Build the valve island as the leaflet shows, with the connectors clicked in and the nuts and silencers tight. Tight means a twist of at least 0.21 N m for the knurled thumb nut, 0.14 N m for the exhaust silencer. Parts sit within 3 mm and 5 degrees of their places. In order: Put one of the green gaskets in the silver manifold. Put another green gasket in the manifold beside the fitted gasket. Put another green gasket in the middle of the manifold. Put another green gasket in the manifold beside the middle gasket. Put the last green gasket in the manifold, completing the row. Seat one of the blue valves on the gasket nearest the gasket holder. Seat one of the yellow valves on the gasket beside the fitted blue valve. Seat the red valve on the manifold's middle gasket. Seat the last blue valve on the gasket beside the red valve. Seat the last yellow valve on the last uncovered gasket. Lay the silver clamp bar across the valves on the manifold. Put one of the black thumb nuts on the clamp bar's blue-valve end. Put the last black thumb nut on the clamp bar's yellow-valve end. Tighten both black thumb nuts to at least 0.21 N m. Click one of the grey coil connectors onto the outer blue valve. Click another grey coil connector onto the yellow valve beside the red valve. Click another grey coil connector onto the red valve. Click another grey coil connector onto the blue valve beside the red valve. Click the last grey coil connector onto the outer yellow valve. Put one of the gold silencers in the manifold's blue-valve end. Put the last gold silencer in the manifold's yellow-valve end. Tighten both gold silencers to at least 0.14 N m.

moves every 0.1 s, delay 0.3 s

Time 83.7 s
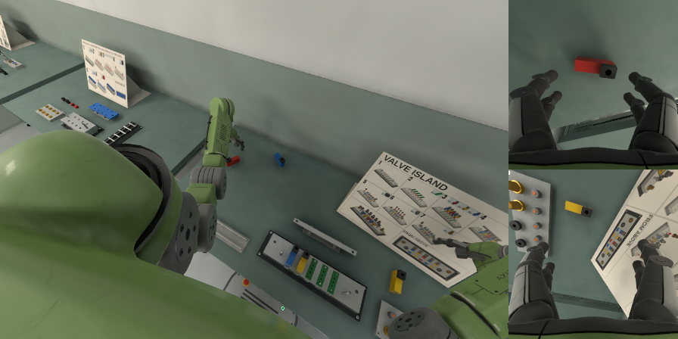C555 R639645270500600500523500597126t518426647i518574647m482574647r482426647e575606235 L470672401501600500419501441104t518560647i518440647m482440647r482559646e465617324

L500512497500506501500t500491500i500508500m500509500r500490500
L500519497500507501500t500489500i500511500m500512500r500488500
L500520498500507500500t500491500i500511500m500512500r500488500
L500516498t500494500i500511500m500512500r500488500
L500511498t500496500i500511500m500510500r500495500
L499506498t500495500i500504500m500505500r500495500
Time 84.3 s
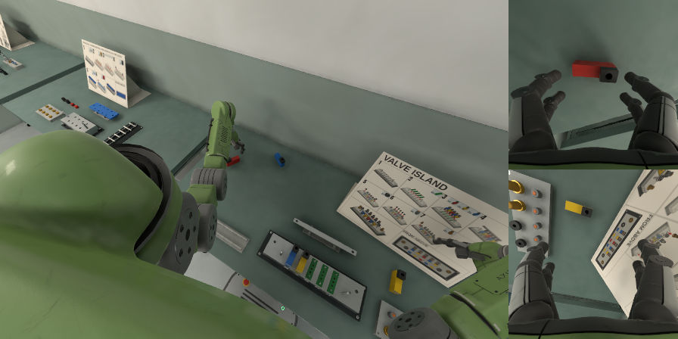C555 R639645271500600500523500597126t518426647i518574647m482574647r482426647e575606235 L470676401499600500416499446089t518552647i518447647m482448647r482551646e466618324

Lt500493500i500505500m500504500r500496500
Lt500503500i500502500r500497500
L500499499t500499500i500511499m500511499r500490499
Lt500492499i500520497m500519497r500482497
Lt500485498i500524495m500523495r500478495
